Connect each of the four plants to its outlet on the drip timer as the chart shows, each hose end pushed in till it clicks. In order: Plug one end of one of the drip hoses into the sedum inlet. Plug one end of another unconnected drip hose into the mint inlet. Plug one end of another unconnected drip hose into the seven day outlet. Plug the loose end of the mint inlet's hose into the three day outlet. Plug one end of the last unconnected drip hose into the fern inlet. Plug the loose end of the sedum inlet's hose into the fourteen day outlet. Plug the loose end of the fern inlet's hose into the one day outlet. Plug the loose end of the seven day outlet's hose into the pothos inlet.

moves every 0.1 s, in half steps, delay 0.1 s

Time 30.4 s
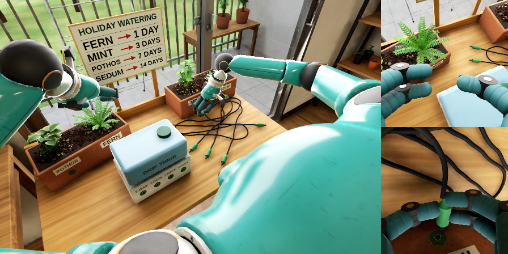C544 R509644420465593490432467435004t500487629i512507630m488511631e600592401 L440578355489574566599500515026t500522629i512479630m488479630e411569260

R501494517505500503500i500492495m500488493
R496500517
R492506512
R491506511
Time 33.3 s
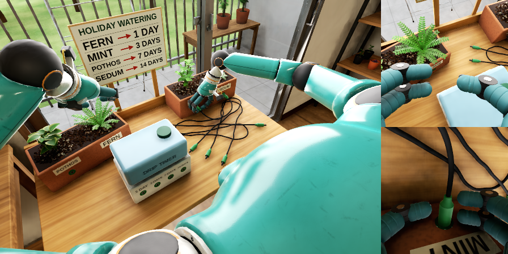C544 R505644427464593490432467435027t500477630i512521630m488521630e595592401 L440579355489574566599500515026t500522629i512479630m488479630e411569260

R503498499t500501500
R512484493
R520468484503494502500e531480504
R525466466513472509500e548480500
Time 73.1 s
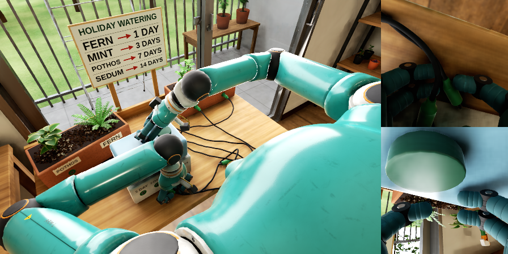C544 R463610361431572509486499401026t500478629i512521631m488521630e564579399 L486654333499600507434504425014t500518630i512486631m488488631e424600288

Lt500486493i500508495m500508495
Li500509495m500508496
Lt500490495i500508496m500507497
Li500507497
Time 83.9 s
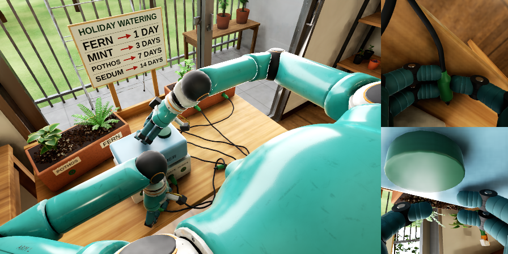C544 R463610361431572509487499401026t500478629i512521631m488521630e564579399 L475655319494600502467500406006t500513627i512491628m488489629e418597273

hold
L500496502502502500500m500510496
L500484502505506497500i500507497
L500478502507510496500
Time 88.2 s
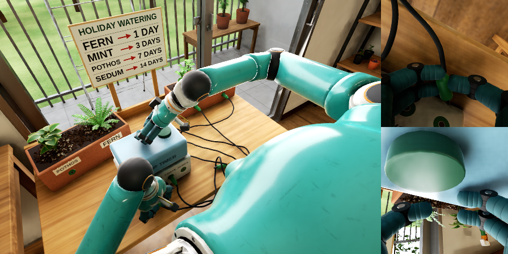C544 R463610361431572509486499401026t500478629i512521631m488521630e564579399 L476649320506598519445519418004t500511628i512493630m488489632e441632255

hold
hold
hold
hold
Ri500508505
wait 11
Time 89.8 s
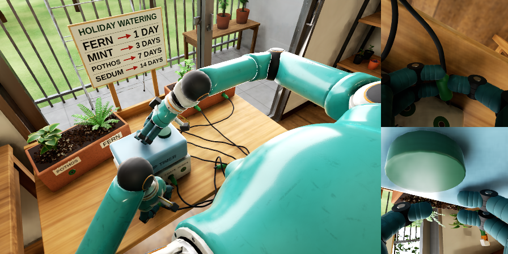C544 R463610361431572509486499401026t500478629i512521631m488521630e564579399 L476649320506598519445519418004t500511628i512493630m488489632e441632255

hold
hold
hold
hold
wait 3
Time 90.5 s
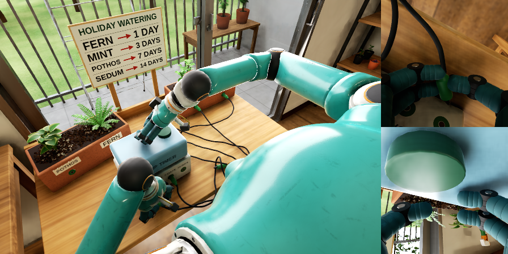C544 R463610361431572509486499401026t500478629i512521631m488521630e564579399 L476649320506598519445519418004t500511628i512493630m488489632e441632255

hold
hold
hold
hold
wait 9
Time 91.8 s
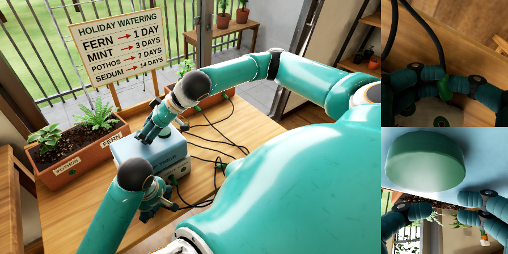C544 R463610361431572509486499401026t500478629i512521631m488521630e564579399 L476649320506598519445519418003t500511628i512493630m488489632e441632255

hold
hold
hold
hold
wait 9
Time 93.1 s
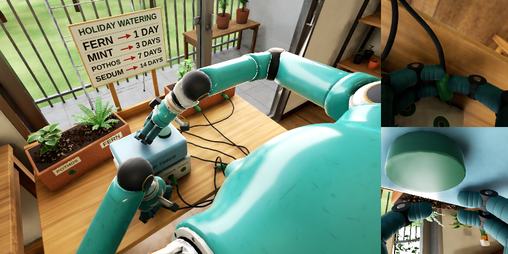C544 R463610361431572509486499401026t500478629i512521631m488521630e564579399 L476649320506598519445519418003t500511628i512493630m488489632e441632255

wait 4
L501500504508512494500e528524484
L504498507515524489500e552540473
L506496508517528488500t500489494i500508495m500514492
L504494509519528490500m500513492e496494464
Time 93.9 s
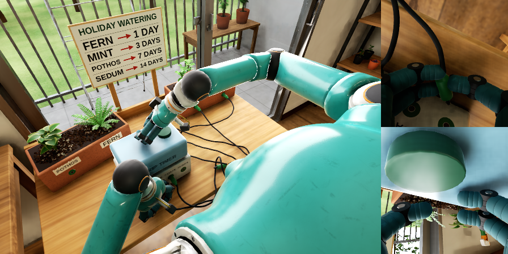C544 R463610361431572509487499401026t500478629i512521631m488521630e564579399 L477649321512597523439525425003t500511628i512493630m488489632e447636252

L504496509519528490500e474476461
L506496508517528488500e470472462
L506496510517528488500e479478466
L504496509517528488500e492488471
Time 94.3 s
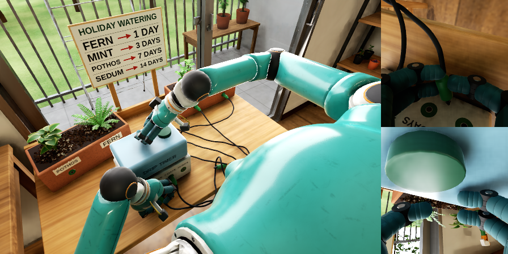C544 R463610361431572509486499401026t500478629i512521631m488521630e564579399 L479647323525591531428540443003t500511628i512493630m488488632e443633244

L504496509517528488500e499496477
L506498510517526490500
Ri500507504 L503498507510516492500
hold
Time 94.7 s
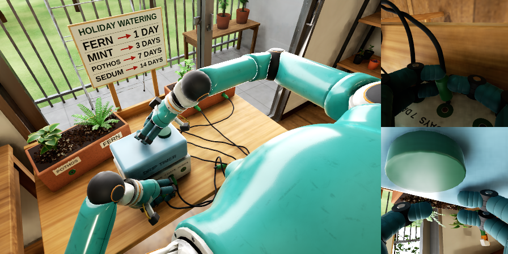C544 R463610361431571509486499401026t500478629i512521630m488521630e564579399 L480646325539585535422551462003t500511628i512493630m488488632e443631239

hold
Ri500507505 L500502500500500500500
hold
hold
L498500500
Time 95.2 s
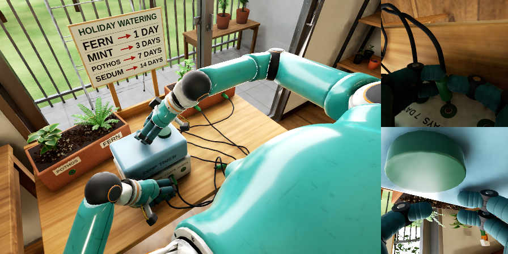C544 R463610361431572509486499401026t500478629i512521630m488521630e564579399 L481646326542583536422554468003t500511628i512493630m488489632e443631239

hold
hold
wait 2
L493496503501502502500
L488494506505504503500
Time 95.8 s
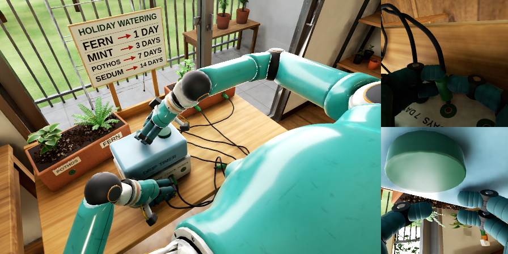C544 R463610361431572509486499401026t500478629i512521630m488521630e564579399 L480646325542583536422554468003t500511628i512493630m488489632e443631239

L491498510
L495506513
L495506513
L493502511
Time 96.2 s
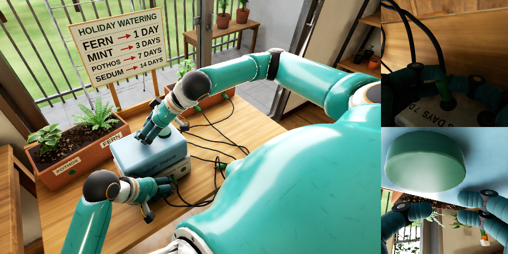C544 R463610361431572509486499401026t500478629i512521630m488521630e564579399 L479646328542583537421553470003t500511628i512493630m488489632e442630240

Ri500506506 L494500507
hold
Lm500514492
hold
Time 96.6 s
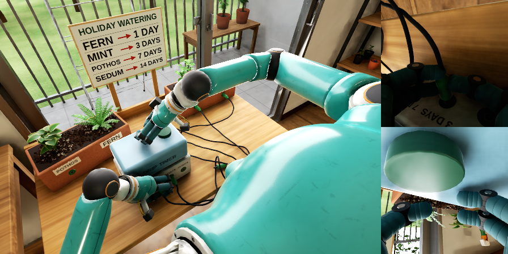C544 R463610361431571509487499401026t500478629i512521631m488521630e564579399 L478646329542583537421553470003t500511628i512493630m488488632e441630241

Ri500507505 L497502503
R500512502 L491500512
Ri500508505 L485498521
R498512501 L485500521t500487492i500509494m500515491
Lt500486491i500510493m500517490
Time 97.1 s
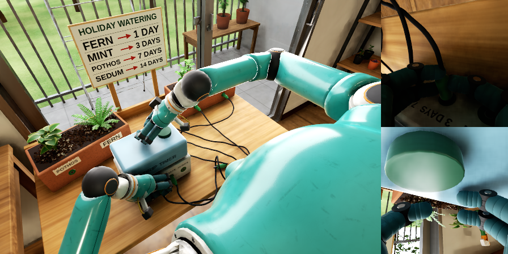C544 R463610361431572509486499401026t500478629i512521631m488521630e564579399 L478646330542583536421553471003t500511628i512493630m488488632e441630243

R498512501 L494498507i500511493
L500498498t500486491
Ri500508504 L501498496
hold
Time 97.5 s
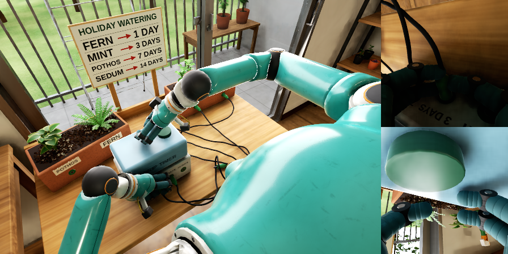C544 R463610361431572509486499401026t500478629i512521631m488521630e564579399 L477646330541583537421553470003t500511628i512493630m488488632e441630242

hold
L498498501
Ri500506504 L495500505
L494500507
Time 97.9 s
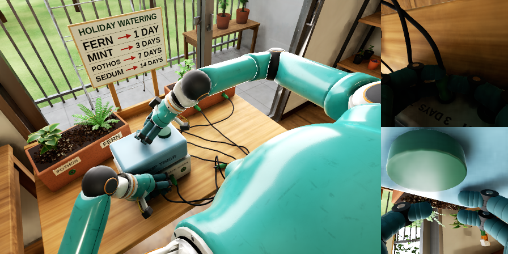C544 R463610361431572509486499401026t500478629i512522631m488521630e564579399 L477646330542583537421553470003t500511628i512493630m488488632e441630242

L495500505502498500500
hold
Ri500506504
hold
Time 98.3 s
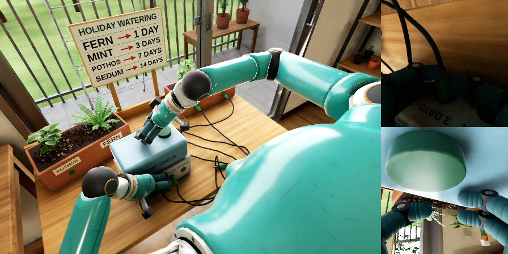C544 R463610361431572509486500401026t500478629i512522631m488521630e564579399 L477646330541583538421553470003t500511628i512493630m488488632e441630242

L497500503t500491495i500505496m500511493
L498500501t500503500i500494499m500500497
Ri500505503 L498500500t500510501i500488500m500492498
Lt500512501i500486500m500491498
L501500496t500511501i500488500m500491499
L504500493t500504500i500492500m500495500
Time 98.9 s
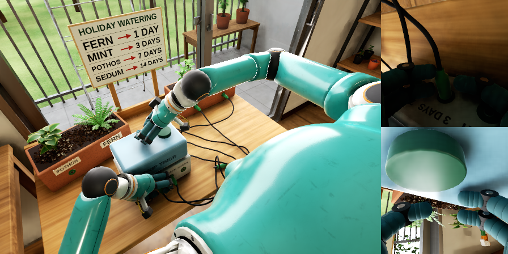C544 R463610361431572509486499401026t500478629i512522631m488521630e564579399 L477646330541583538421553470022t500520629i512482630m488481630e441630242

Lt500501500i500498500m500499500
Li500501500
L500500500
hold
Lm500500501
Ri500504504
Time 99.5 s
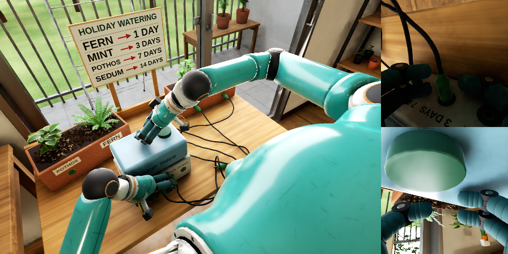C544 R463610361431572509486499401026t500478629i512522630m488521630e563579399 L478646329541583538421553470027t500523629i512479630m488479630e441630241

L499500504495494497500t500495500i500504500m500504500
L496500507488482491500m500505500e508510516
L496500507488482491500i500504501m500505500
L499502504493490496500t500497500i500504500m500505500
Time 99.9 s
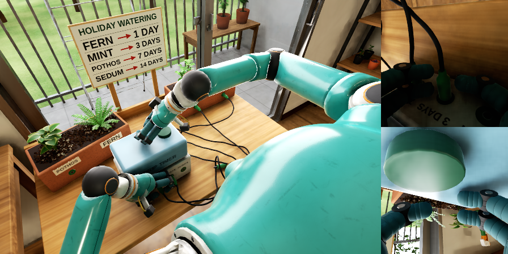C544 R463610361431572509486499401026t500478629i512521630m488521630e563579399 L477646330542583537426554461020t500519629i512482630m488482631e442631243

L500502502i500505500m500505500
Lt500497500i500505500m500505500
Lt500497500i500505500m500505500
Lt500496500i500505500m500500499
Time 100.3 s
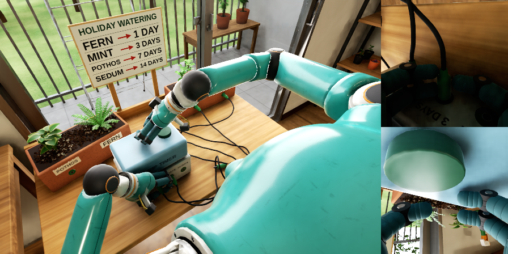C544 R463610361431572509486499401026t500478629i512521631m488521630e563579399 L477646331541584536427554458013t500516629i512486631m488487631e442632244

Lt500496500i500505500m500499499
Lt500498498i500502499m500504498
Lt500493495i500506496m500510496
Lt500491493i500509494m500512495
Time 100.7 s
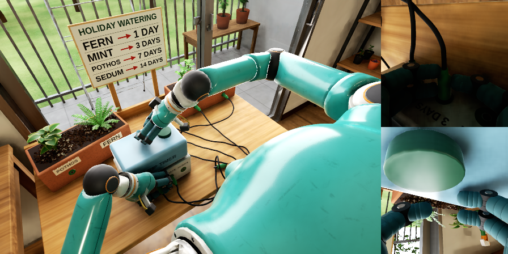C544 R463610361431572509486499401026t500478629i512521631m488521630e563579399 L477646330541584536427554458010t500514630i512489631m488486631e442632244

Li500508495
L495500505502498500500t500488492i500510494m500513493
L491500514502496500500t500486492i500511494m500514493
R500512502 L488500518502494500500t500486492i500512494
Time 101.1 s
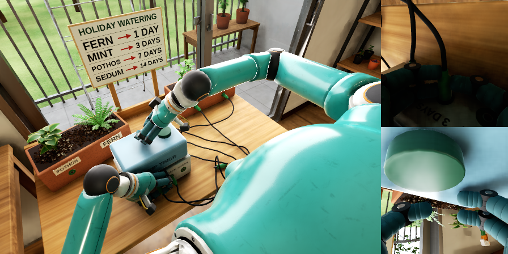C544 R463610361431571509486499401026t500478629i512521631m488521630e563579399 L478646331541583537427554458006t500513628i512490629m488489630e442632244

L486500517m500515493
L489500510
L495500503t500486491m500515492
L499500498
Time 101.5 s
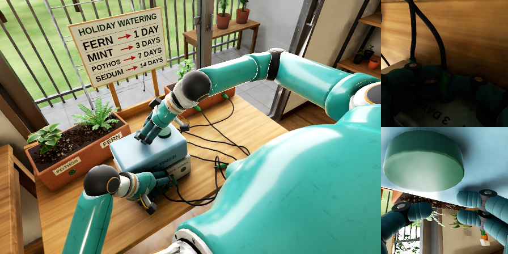C544 R463610361431571509486500401026t500478629i512521631m488521630e563579399 L477646331540583538428554458006t500513628i512491630m488489631e442632244

Ri500505503
Ri500505503
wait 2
R500504502 Lt500487492i500510494m500513493
R500492502 L498500501t500496497i500501497m500504496
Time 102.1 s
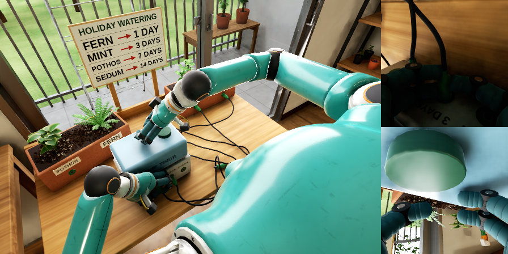C544 R463610361431571509486499401026t500478629i512522631m488521630e564579399 L477646331540583538428554457005t500512628i512491630m488489631e443632243

R498478500 Lt500506502i500491500m500494499
R498470500i500501500 L496502501t500510503i500488501m500491500
R500480500i500497498 Lt500511503i500488501m500491500
Ri500496497 L500502500500500498500t500507500i500490501
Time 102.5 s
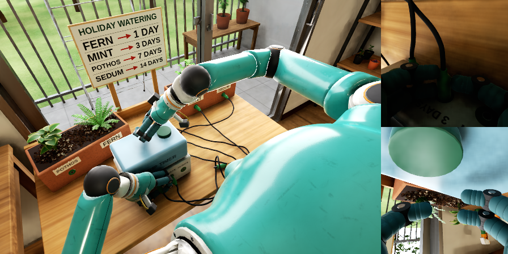C544 R463606361431572509486500401028t500478629i512525634m488521630e563577400 L477646331540583539428554457015t500517629i512485630m488484630e442632243

R500498500 Lt500502499i500497500m500497500
Ri500498499
Li500502500
Lt500499500m500501500
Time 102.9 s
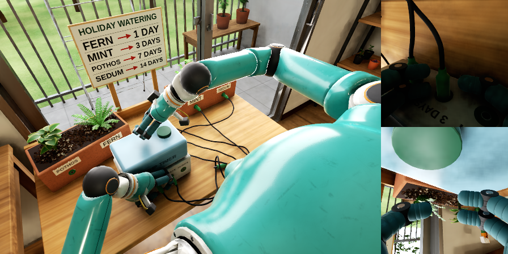C544 R463605361431572510486500401026t500478629i512521631m488521630e563576400 L477646331540583539428555457027t500523629i512478631m488478630e443632243

L502500499
hold
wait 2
R513490515500502500500 L497480487
R528480531500504500500 L493456476
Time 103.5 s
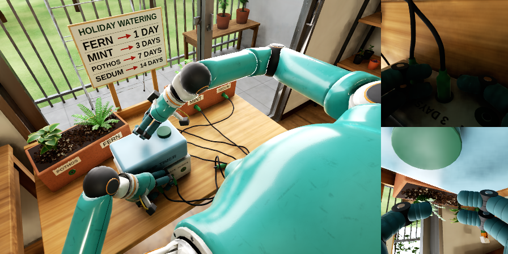C544 R463605361431572510486500401026t500478629i512521631m488521630e563576400 L477646331540583539428555457026t500522630i512479631m488479630e443632243

R546478550500510500500 L493432470499500498500
R559486563500514502500 L494416472497500493500
R569490576500518502500 L495402478494502488500e445446524
R572494578500522502500 L498394489493502486500e437436543
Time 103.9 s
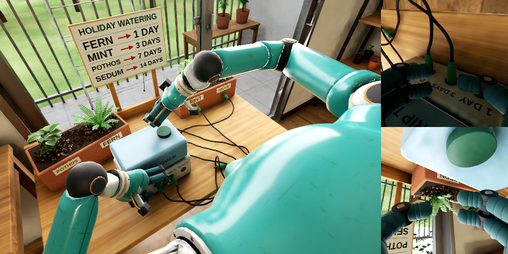C544 R472601371431571514480500402026t500478629i512521631m488521630e574573403 L476633325542582538430556457026t500522630i512479631m488479630e437627243

R572496580500524502500 L500392510491502486500e436424561
R572498580498526501500 L503400531489502485500e441418577
R571496582498528500500 L506412561489502487500
R571502582498530500500 L508430580488500491500
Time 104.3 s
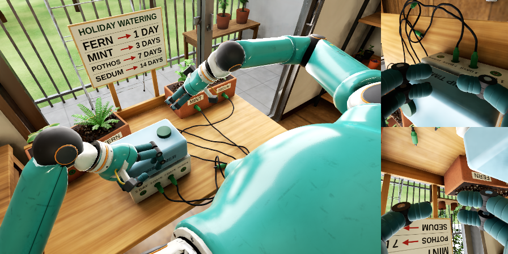C544 R487599389433570525463498407026t500478629i512521631m488521630e594571405 L476610327550580533435560454026t500522630i512479631m488479630e423611255

R569498582499530498500 L508448596489500495500
R570498580499530498500e560474487 L510466605488500499500
R570498580499532498500 L511482609487498503500e511442603
R569496582501532496500 L509494611488496507500e517440594
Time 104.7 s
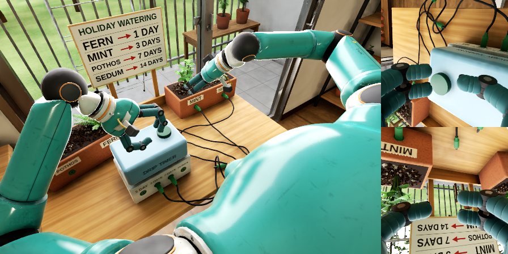C544 R503599407441571538443497418026t500478629i512521631m488521630e609568403 L477598347553581525437558448026t500522630i512479631m488479630e421599281

R566496579501528494500 L505508610489496512500
R559500571499526496500 L505524610488496516500
R547498560501522496500 L508534607489496520500
R535498545501516496500 L509546603488496524500
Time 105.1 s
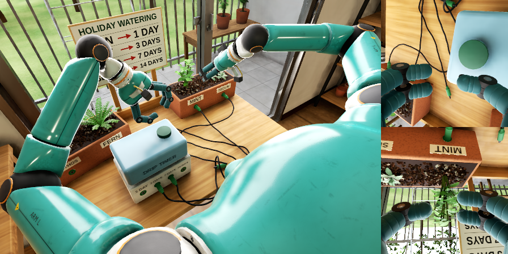C544 R517599424453573550426499432026t500478629i512521631m488521630e619564400 L478599370546587517434547441026t500522630i512479631m488479630e427588302

R519500523 L509560594489494530500
R506500508500502500500 L509574582488494534500
L514590563488494540500
L517600541488494544500
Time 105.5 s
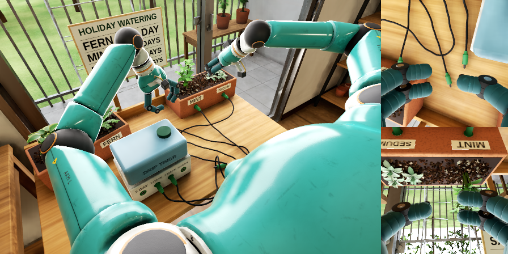C544 R522598431458573553422500438026t500478629i512521631m488521630e621563399 L479609388530595510429529436026t500522630i512479631m488479630e441581319

L519602517488494544500
L519596498490496541500
L515580489495498532500
L509560488495498519500
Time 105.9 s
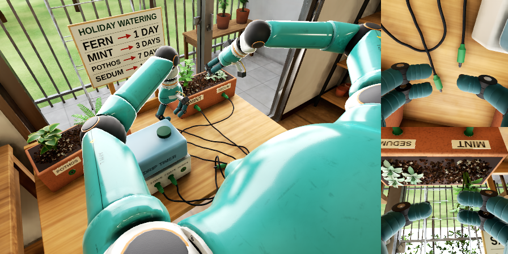C544 R522598431457573553422500438026t500478629i512521631m488521630e621563399 L482632395496600499428496431026t500522630i512479631m488479630e454583328

L504532493498498510500
hold
hold
L486520491
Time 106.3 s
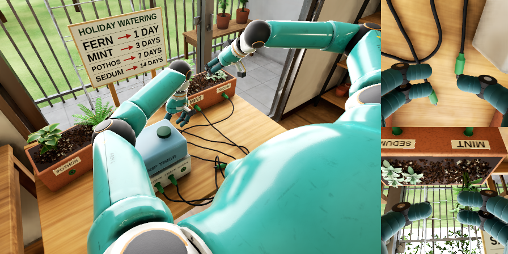C544 R522598431457573553422500438026t500478629i512521631m488521630e621563399 L483640394486599497429488430026t500522630i512479631m488479630e458586329

L471536483
L466542480500502500500
L467540482
L480542489
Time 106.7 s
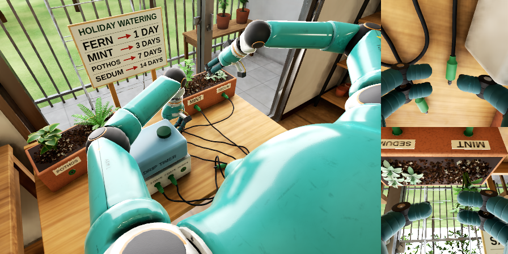C544 R522598431457573553422500438026t500478629i512521631m488521630e621563399 L478646391486599497429488431026t500522630i512479631m488479630e453590325

R500500500 L493538496
L502522500
hold
hold
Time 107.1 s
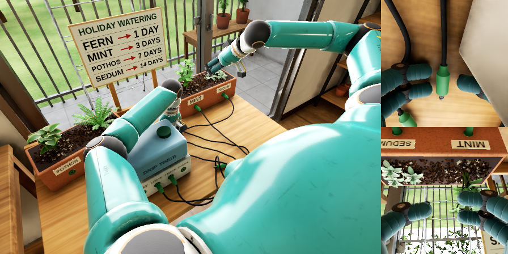C544 R522598431457573553422500438026t500478629i512521631m488521630e621563399 L476654389486599497429488431026t500522630i512479631m488479630e452594323

L500500500
Lt500496500i500504500m500504500
L502502500500502500500i500505500m500505500
L502504499t500496500i500505500
